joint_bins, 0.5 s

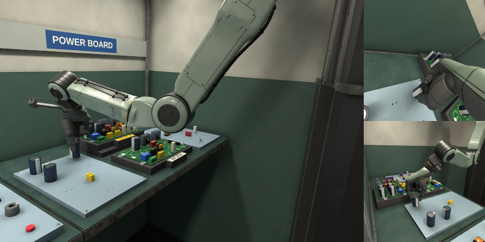R joints -2 25 79 -33 -87 62, 700 -86 57, 0 0 -100, 44 -90 0, 12, tips 19 35 147, 20 81 150, 8 52 83, -13 48 73. Torso joints 668. Camera 93 596 370, 27 -93 -24, -96 -29 4

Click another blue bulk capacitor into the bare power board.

140 104 188 132 104 99 0 128 128 129 128 128 127 128 129 124 128 130 124 128
